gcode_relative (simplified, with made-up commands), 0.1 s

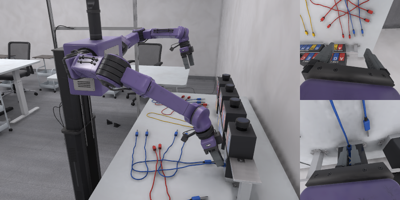R 664 -330 908, 46 0 -89, 0 100 0, 13. L 504 380 1115, 29 -8 -96, 24 97 0, 94. Base. Camera 563 -1084 1446, -20 91 -37, 98 21 -1

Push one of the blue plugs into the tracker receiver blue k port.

T1 G91 G1 X2.3 Y0.0 Z0.1 A0.0 B0.0 C0.0 S0.3
T2 G91 G1 X-5.1 Y0.3 Z2.4 A0.0 B-0.3 C0.0 S94.0
